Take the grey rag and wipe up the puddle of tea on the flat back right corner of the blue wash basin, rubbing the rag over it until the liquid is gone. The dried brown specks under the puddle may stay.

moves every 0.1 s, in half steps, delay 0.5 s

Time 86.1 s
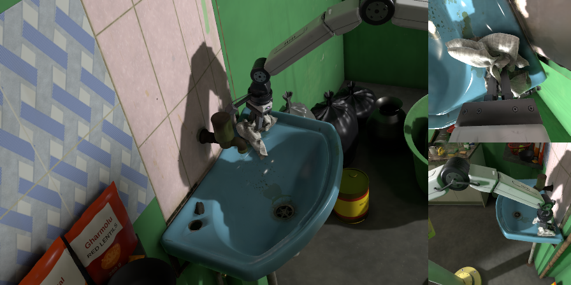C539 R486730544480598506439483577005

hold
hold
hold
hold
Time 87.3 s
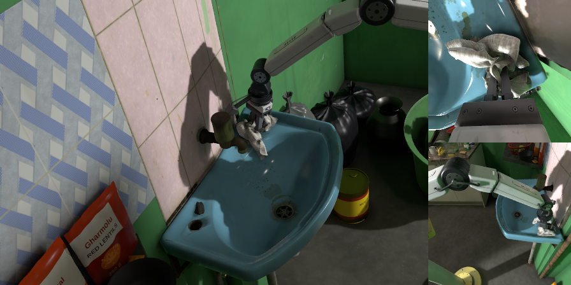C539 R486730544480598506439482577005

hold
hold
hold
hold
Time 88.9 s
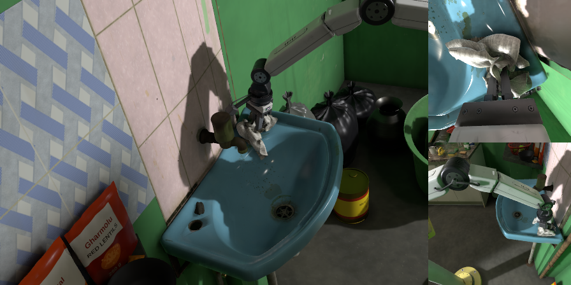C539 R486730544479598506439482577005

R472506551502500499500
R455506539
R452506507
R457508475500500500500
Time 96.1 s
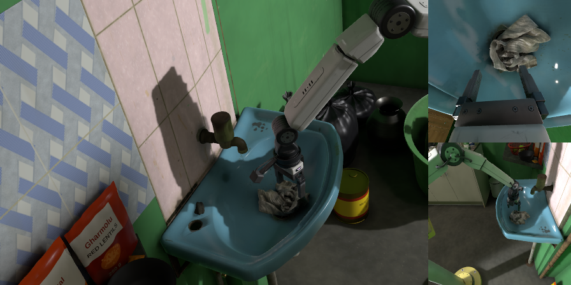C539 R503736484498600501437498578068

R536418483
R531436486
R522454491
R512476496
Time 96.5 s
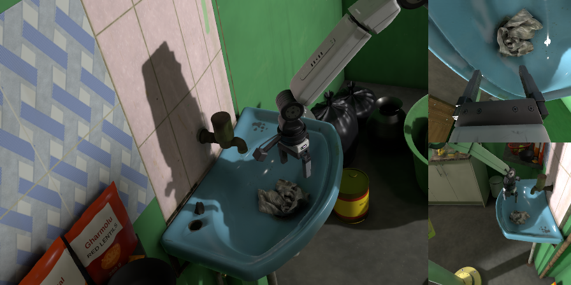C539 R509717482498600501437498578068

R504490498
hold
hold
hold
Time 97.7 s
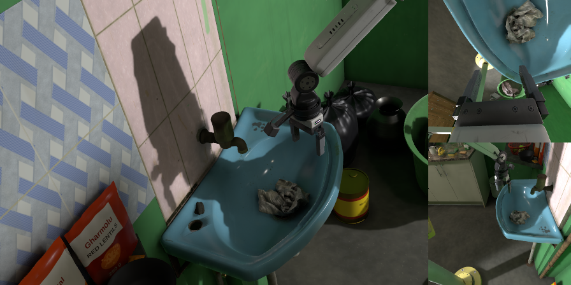C539 R517699478498600501437498578068

hold
hold
hold
hold
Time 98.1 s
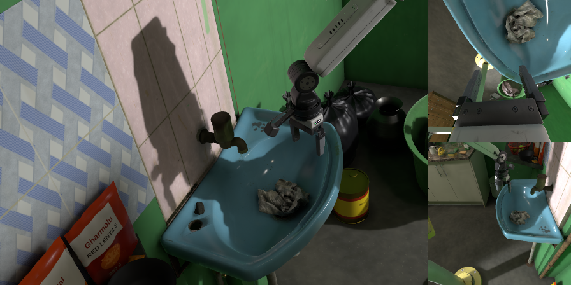C539 R517699478498600501437498578068

hold
hold
hold
hold
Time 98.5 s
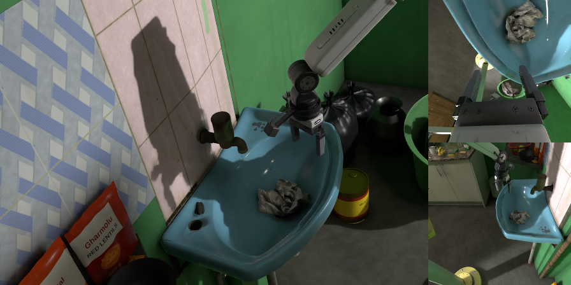C539 R517699478498600501437498578068

done
